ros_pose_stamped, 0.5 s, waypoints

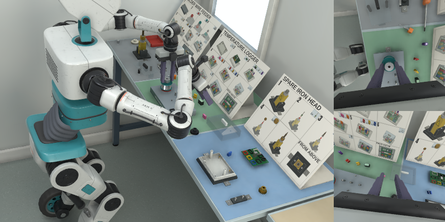R 552 -216 133, 56 3 -83, 5 -100 0, 39. L 500 57 90, 0 0 -100, 100 -2 0, 39. Base. Camera -410 -1479 1172, 42 70 -58, 88 -46 9
right_pose: {position: {x: 0.5523, y: -0.2163, z: 0.1330}, orientation: {x: -0.956, y: -0.026, z: -0.291, w: 0.008}}
right_gripper: {position: 0.0391}
left_pose: {position: {x: 0.5003, y: 0.0573, z: 0.0898}, orientation: {x: 0.716, y: 0.699, z: 0.001, w: 0.002}}
left_gripper: {position: 0.0390}
base: {forward: 0.0000, left: 0.0000, turn_left: 0.000}

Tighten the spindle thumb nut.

right_pose: {position: {x: 0.5522, y: -0.2163, z: 0.1327}, orientation: {x: -0.956, y: -0.026, z: -0.291, w: 0.008}}
left_pose: {position: {x: 0.5000, y: 0.0569, z: 0.0889}, orientation: {x: 0.709, y: 0.705, z: 0.001, w: 0.002}}
left_gripper: {position: 0.0000}
